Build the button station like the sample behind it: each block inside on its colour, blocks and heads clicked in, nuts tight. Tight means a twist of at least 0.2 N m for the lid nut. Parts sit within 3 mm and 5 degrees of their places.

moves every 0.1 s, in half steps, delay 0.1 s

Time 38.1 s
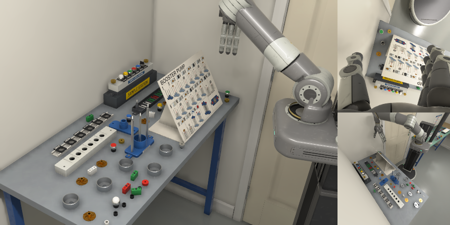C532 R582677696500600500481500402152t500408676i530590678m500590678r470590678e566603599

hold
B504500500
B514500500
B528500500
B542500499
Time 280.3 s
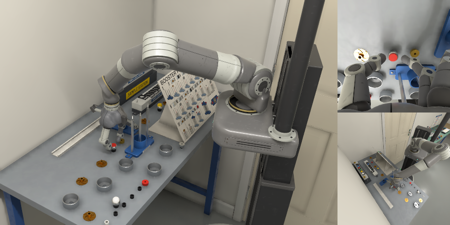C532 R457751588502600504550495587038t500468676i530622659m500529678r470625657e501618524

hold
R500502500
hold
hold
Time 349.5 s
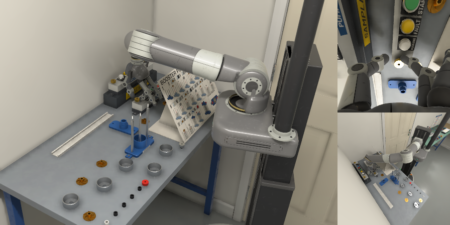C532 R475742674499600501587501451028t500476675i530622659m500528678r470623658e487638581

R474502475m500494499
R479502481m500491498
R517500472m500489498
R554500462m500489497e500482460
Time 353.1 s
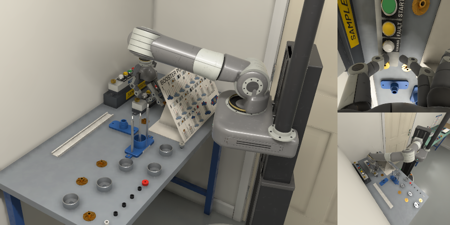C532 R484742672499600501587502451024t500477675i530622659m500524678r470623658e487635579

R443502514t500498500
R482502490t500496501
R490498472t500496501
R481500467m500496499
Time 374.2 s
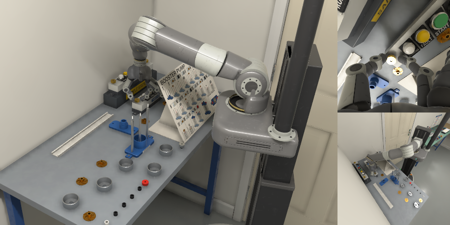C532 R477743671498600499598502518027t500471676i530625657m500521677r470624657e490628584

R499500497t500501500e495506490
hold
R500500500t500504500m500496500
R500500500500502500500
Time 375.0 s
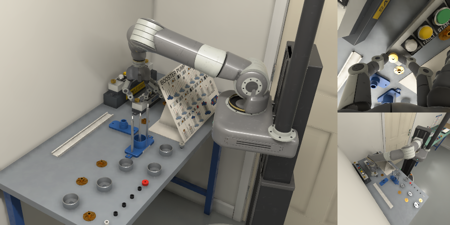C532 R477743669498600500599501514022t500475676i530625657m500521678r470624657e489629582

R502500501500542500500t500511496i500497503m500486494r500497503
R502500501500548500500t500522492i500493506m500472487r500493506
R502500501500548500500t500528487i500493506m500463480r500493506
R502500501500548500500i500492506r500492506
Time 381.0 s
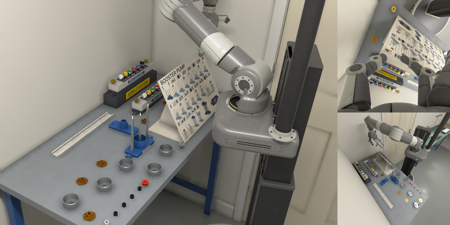C532 R557689703499600496500496400034t500470676i530625657m500527678r470625657e513612617

R570606499
R564610497
R561612498
R559614499
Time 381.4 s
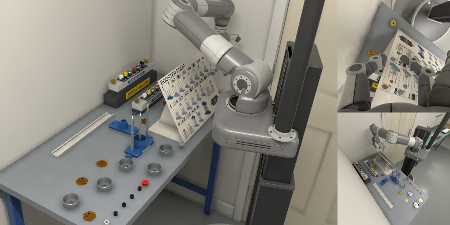C532 R572713703499600496500496400034t500470676i530625657m500527678r470625657e516622626

R557610499
R553604498
R545592497e517560533
R536576499
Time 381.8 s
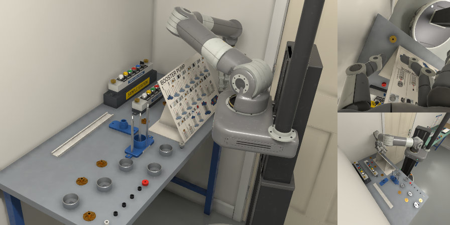C532 R585736703500600496500496400034t500470676i530625657m500527678r470625657e520634636

R529558501
R523542499
R513526498
R504512499
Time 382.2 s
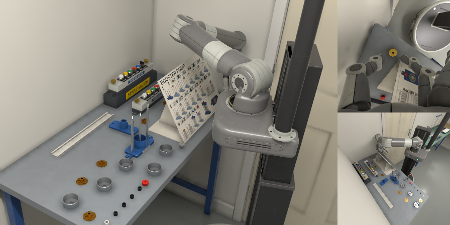C532 R591748703500600496500496400034t500470676i530625657m500527678r470625657e524643641

hold
hold
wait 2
R498506499
R498512499
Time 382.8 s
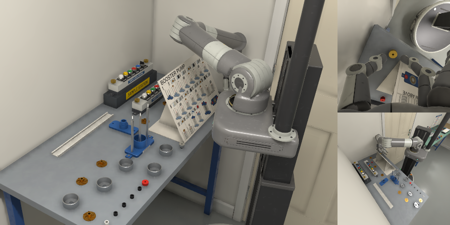C532 R591749703500600496500496400034t500470676i530625657m500527678r470625657e524644641

R498518499
R500520500
R500520500
R500516500
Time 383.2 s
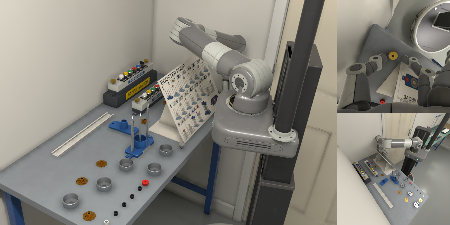C532 R591753703500600496500496400034t500470676i530625657m500527678r470625657e524647642

R500510500
R500506500
hold
hold
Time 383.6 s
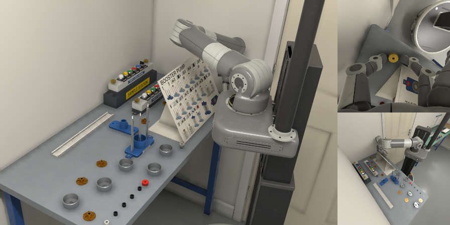C532 R591755703500600496500496400034t500470676i530625657m500527678r470625657e525648642

Rt500504500m500495500
Rt500505500m500494500
Rt500505500m500494500
Rt500505500m500494500
Rt500505500m500494500
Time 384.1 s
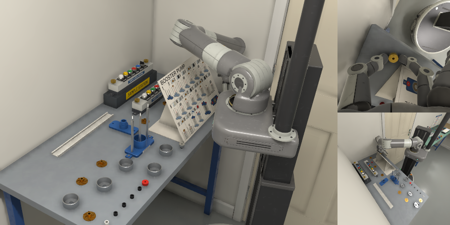C532 R591755703500600497500497400025t500474676i530625657m500522678r470625657e525648642

Rt500501500m500498499
Rt500503498i500498502m500494497r500498502
Rt500506497i500494505m500489495r500493506
Rt500509497i500493506m500486495
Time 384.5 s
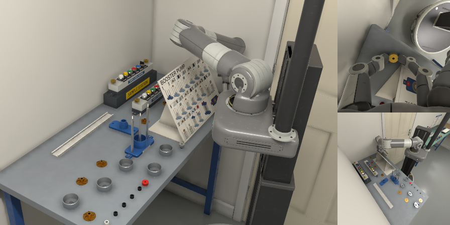C532 R591755703500600496500496400021t500476676i530624657m500520678r470624657e525648642

Ri500492506r500492506
R500496500i500492506r500492506
R501480498i500492506r500492506
R497462497i500492505r500492505
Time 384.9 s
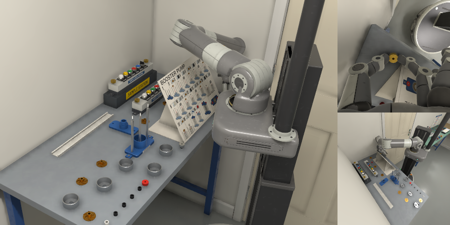C532 R591755703500600496500496400019t500477675i530615664m500519678r470615665e525648642

R486440491500494500500i500492505r500492505
R473424485500488500500i500492505r500492505
R461406484500482500500i500492505r500492505e472436462
R452396487498474499500i500492504r500493504
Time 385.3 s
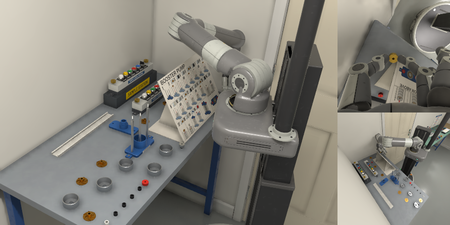C532 R588743701500600497505497400019t500477675i530606670m500519678r470605671e521639638

R445388495498468499500i500493504r500496502
R443386501498468499500i500494503
R446386506498468499500r500498501
R446386513500466500500
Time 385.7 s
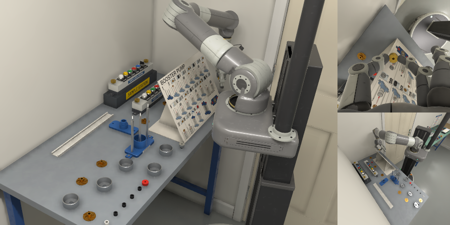C532 R576719699501600497526497403019t500477675i530597675m500519678r470599675e516622627

R445388516500464500500
R442392520497460501500
R432400529497454501500
R421416538500446500500
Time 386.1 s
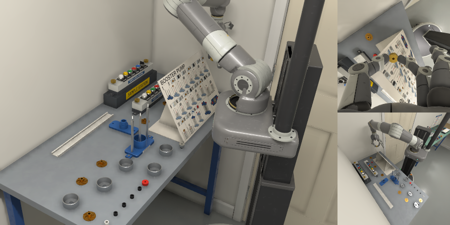C532 R564695703502600497552497414019t500477675i530595676m500519678r470598676e518607618

R408452547500436500500
R401484557500430500500e511508520
R398500565499426502500e511522533
R400506567499426502500
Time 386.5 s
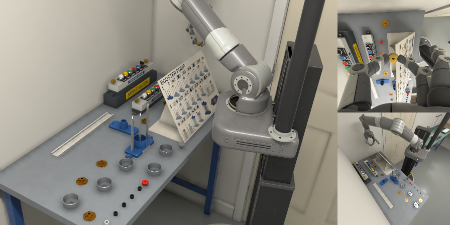C532 R545683713504600498585496447019t500477675i530595676m500519678r470598676e521603618

R405524563500430500500
R415548557501438503500
R438584544501456503500
R464612529501474503500
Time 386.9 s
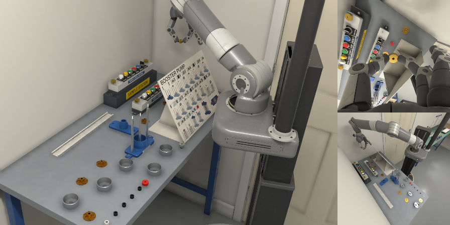C532 R524688726504600499600496498019t500477675i530595676m500519678r470598676e524612628

R476626516501482503500
R481626513503486503500
R483618514504488501500
R486606512502488501500
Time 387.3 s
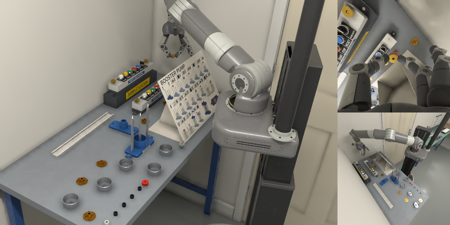C532 R517713731504600500599496515019t500477675i530595676m500519678r470598676e522625634

R489592509502490501500
R494576506502494501500
R497552503
R497532501501500503500
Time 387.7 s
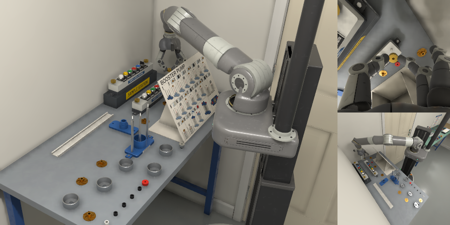C532 R514733733504600500597496523019t500477675i530595676m500519678r470598676e522637638

R500518500
R502510501500500500500
R500504500
hold
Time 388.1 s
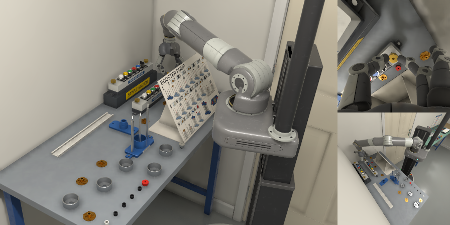C532 R514738734503600501597497523019t500477675i530595676m500519678r470598676e523639639

hold
hold
R498502499
R496506499
R496508499
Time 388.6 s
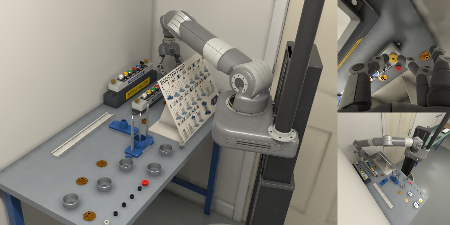C532 R514738734503600501597496523019t500477675i530595676m500519678r470598676e522640639

R498510499e496510499
R500512500e496512499
R500510500
R500506500
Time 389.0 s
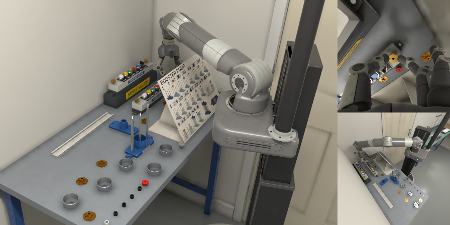C532 R513740733504600501597496523019t500477675i530595676m500519678r470598676e522642639

R502504501
hold
hold
hold
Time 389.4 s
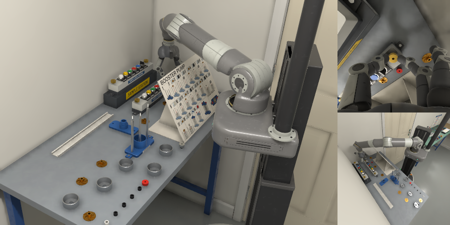C532 R513742734503600501597497523019t500476676i530595676m500519678r470598676e522643639

R502500501499518502500t500504498m500494498
R503500499501538503500t500501500m500500501
R503500499501546503500t500499500m500502500
R503500499499546504500t500498500m500503500
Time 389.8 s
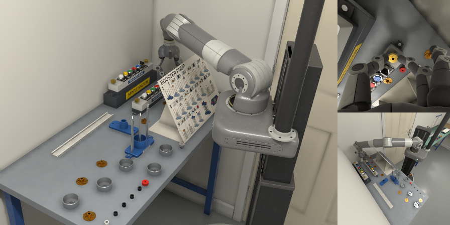C532 R513741733502600501600498505021t500475676i530595676m500520678r470598676e522643639

R502500501499546504500t500497499m500503499
R502500501501546503500t500498500
R499500497501544503500
R500500500501542503500
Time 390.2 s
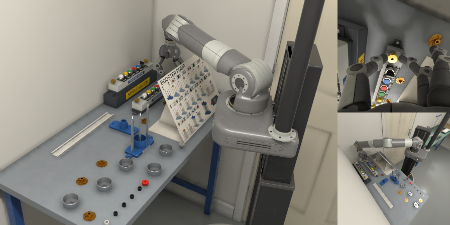C532 R514742733500600500595500470027t500472676i530595676m500522678r470598676e521644639

R509500518501526503500
R513502531
R493502529t500501500i500512494m500502501r500511494
R469502518i500518490r500516490
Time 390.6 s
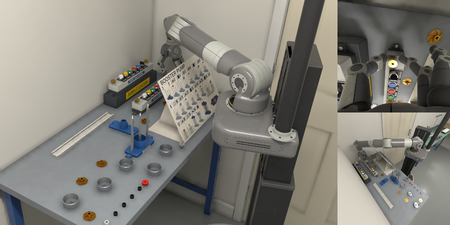C532 R515742738499600501589501455027t500472676i530596676m500523678r470598675e524646641

R471500497i500522486m500502500r500516490
R491500481500500500500r500514490
R491500470i500510493r500510492
R483500466m500497499
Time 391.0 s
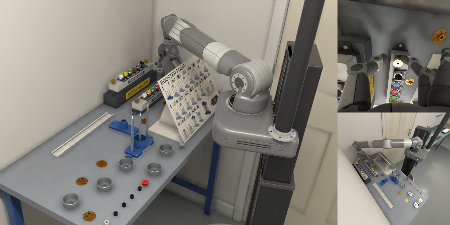C532 R512742737499600501590501455032t500473676i530618663m500528679r470617664e524648642

R475500473m500495499
R479500479i500501499m500493499
R517500472i500501499m500491498e475478473
R554500462m500490498
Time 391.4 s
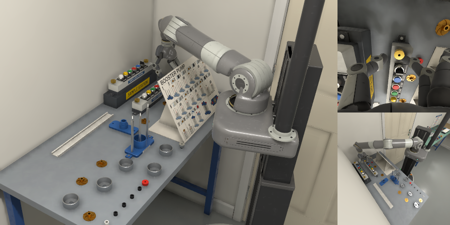C532 R509742732499600501590501456032t500473676i530620661m500529679r470621660e519645637

R545498483i500503498m500496499r500501499
R517498514i500505496m500501501r500502499
R513500533m500503501
R522500538t500504499i500502498
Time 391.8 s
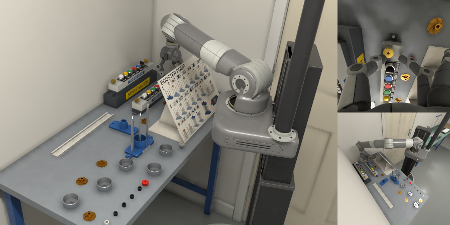C532 R514742730498600501590502456030t500470677i530622659m500523678r470623658e517641635

R535500530
R531500520t500508498
R491500522t500510498
R445500529t500511497
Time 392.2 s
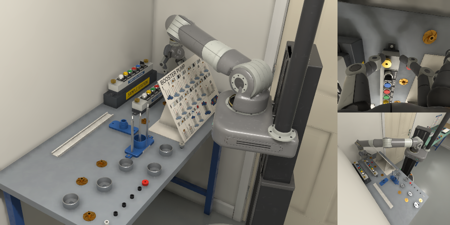C532 R519742736499600501589501455033t500469677i530623658m500525678r470623658e522644640

R448500513t500505499
R480502490t500499500i500501499r500501499
R490498472
R483498466m500497499
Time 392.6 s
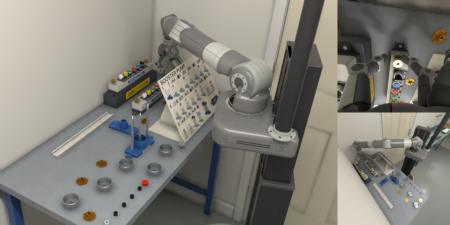C532 R512742737499600501590501455029t500475675i530623658m500527679r470623658e524649642

R475500471r500502498
R475500480m500493498
R510500476m500491498
R551500464m500490497
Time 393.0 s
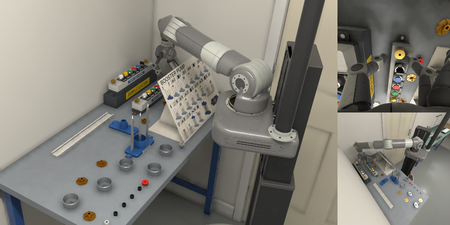C532 R508742732499600501590501456032t500474675i530624657m500530679r470622659e519645637

R553498479m500496499
R521498507m500501500r500503497
R511502531
R519500539m500502501
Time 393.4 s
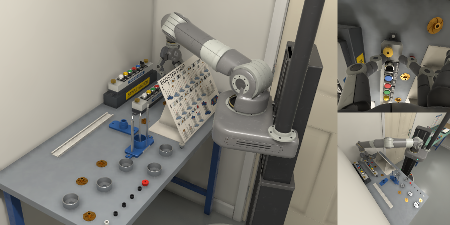C532 R514742729498600501590502456030t500470676i530624657m500523677r470622659e517640635

R534500533t500504499
R537500522t500507499
R500500521t500510498
R449500528t500511498
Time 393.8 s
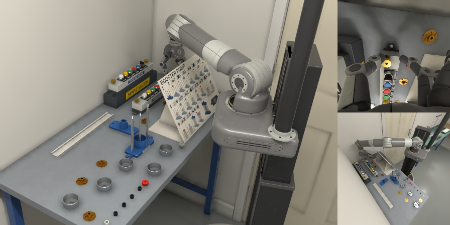C532 R519742736499600501590501455033t500468677i530624657m500525678r470622659e522643640

R442500518t500506499
R475504494t500499500
R491500474r500504496
R485498466e463480470
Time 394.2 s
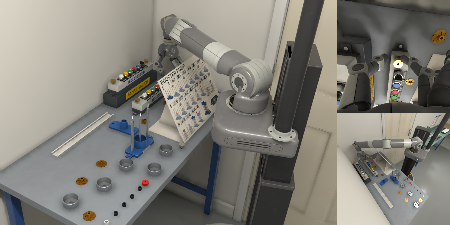C532 R512742738499600501590501455029t500475676i530624657m500527679r470622659e525649643

R475500471
R472500481m500494498
R501500475m500491498
R545500464m500489497
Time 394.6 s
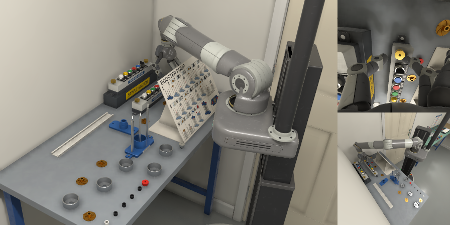C532 R508742732499600501590501456034t500473676i530624657m500531679r470622659e519646638

R556498474m500494499
R527498502m500501500
R513500527
R517500539
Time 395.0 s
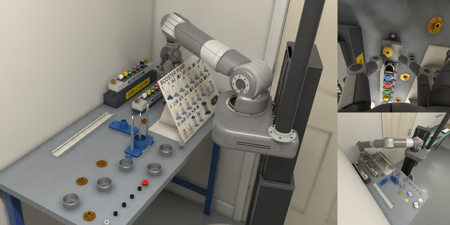C532 R514742729498600501590502456029t500470676i530624657m500523677r470622659e517640634

R529500534t500505499
R538500525
R532500512t500509498
Rt500511497
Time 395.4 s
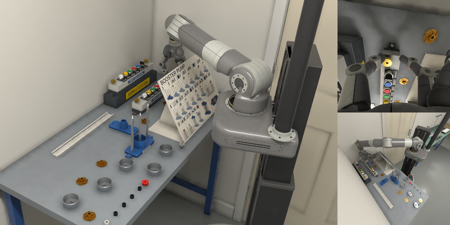C532 R520742735499600501590502456034t500467677i530624657m500524678r470622659e522643640

Rt500511497
Rt500510498
Rt500509498
R497500495
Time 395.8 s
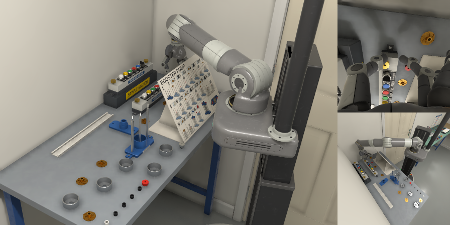C532 R521742736499600501589501455028t500474676i530624657m500524678r470622659e523643640

hold
Rt500504499
R476500503t500502499
R442500520
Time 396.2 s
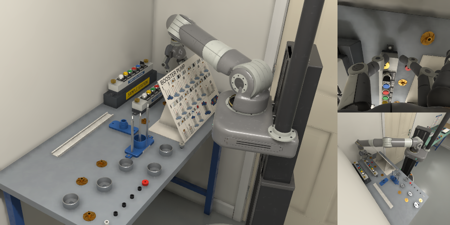C532 R521742736499600501589501455024t500477675i530624657m500525678r470622659e523644640

R433500519t500499500
R467502498t500496501
R492500479t500495501
R487500467m500497500
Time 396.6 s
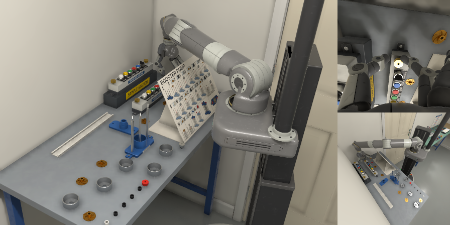C532 R512742738499600501590501456027t500477675i530624657m500528678r470622659e525649643

R478500470t500497501m500496500
R473500479
R492500479m500492498
R535500467m500490498e475470473
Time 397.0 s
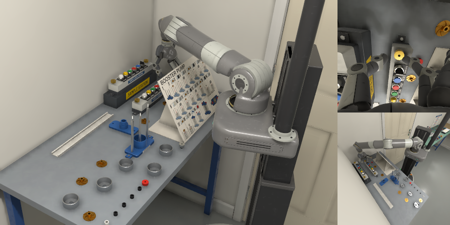C532 R509742732499600501590501456034t500473676i530624657m500531680r470622659e519645638

R554498469m500492498
R533498496m500499500
R514500523m500502500
R515502538i500501500
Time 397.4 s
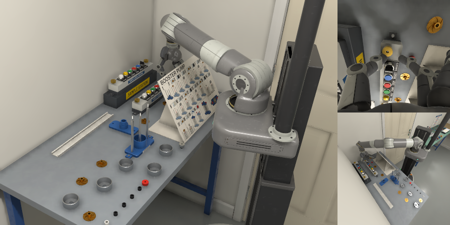C532 R515742728498600501590502456028t500470677i530624657m500522678r470622659e516640634

R527500536t500504499
R538500526t500506498m500501500
R518500522t500509498
R471500527t500511497
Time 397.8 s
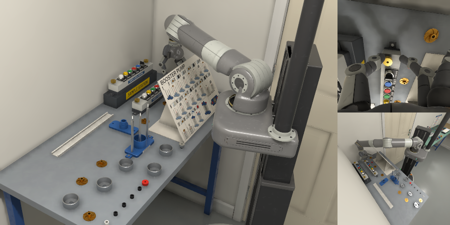C532 R519742735499600501590501456035t500466677i530624658m500524678r470622659e521644639

R440500523t500510497
R459502504t500502499
R491500482t500498501
R489498469
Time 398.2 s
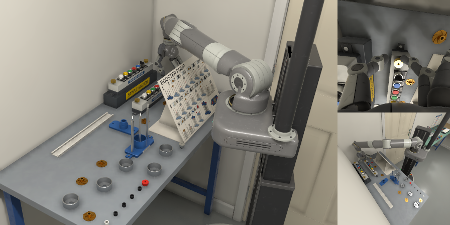C532 R512742738500600500590501455028t500476675i530623658m500527678r470622659e525650643

R479498466
R472500475m500495499
R485500481t500499500m500492499
R528500471m500491498
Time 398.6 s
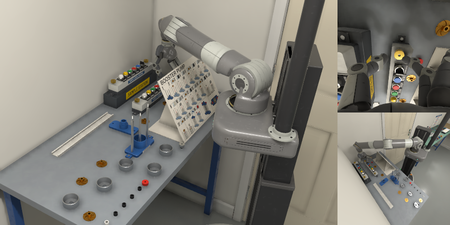C532 R508742732499600501590501456034t500474676i530623658m500531679r470622659e519645638

R558500468m500491498
R541498490m500498499
R516498517m500502500
R515502534m500503501
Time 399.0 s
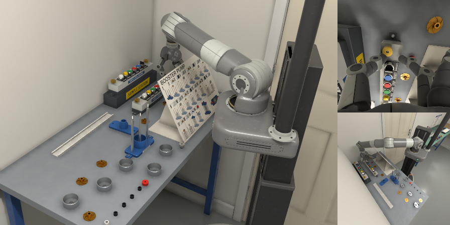C532 R515742728498600501590502456029t500470676i530623658m500522677r470622659e516639634

R524500537t500504499
R535500528t500506499
R525500520t500509498
R480502523t500511498
